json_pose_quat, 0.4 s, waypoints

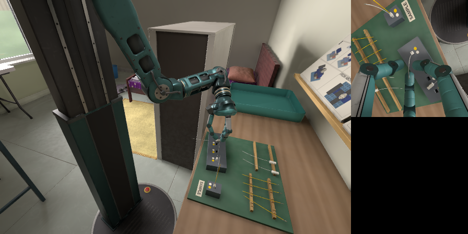R 348 241 150, 18 -29 -94, -71 62 -32, 18, tips 0 -20 151, 13 8 153, -14 8 152. Base. Camera 485 -271 572, -47 68 -55, 82 58 2
{"arm": {"position": [0.348, 0.241, 0.150], "rotation": [0.023, -0.402, 0.900, -0.169], "gripper": 0.018, "thumb": [0.000, -0.020, 0.151], "index": [0.013, 0.008, 0.153], "middle": [-0.014, 0.008, 0.152]}, "base": [0.000, 0.000, 0.000]}

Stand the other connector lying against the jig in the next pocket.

{"arm": {"position": [0.335, 0.256, 0.184], "rotation": [0.024, -0.490, 0.856, -0.164], "gripper": 0.036, "thumb": [0.000, -0.048, 0.153]}}
